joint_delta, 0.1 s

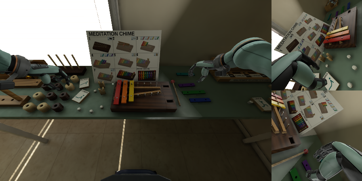R joints 73 86 -47 106 103 -68 37, 582 -296 910, 0 1 -100, 92 39 1, 35, tips 13 16 104, 18 63 105, 3 63 105. L joints 67 105 -41 120 122 -61 20, 492 301 950, 0 0 -100, -82 58 0, 17, tips 12 -19 105, 12 -60 106, 5 -37 62. Torso joints 133. Base. Head 0 34. Camera 226 0 1234, 64 0 -77, 0 -100 0

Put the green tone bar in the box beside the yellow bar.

R470530494494457525554499t500500500i500500500m500500500 L500499500500499499501501t500500500i500500500m500500500 B500500500 E500500
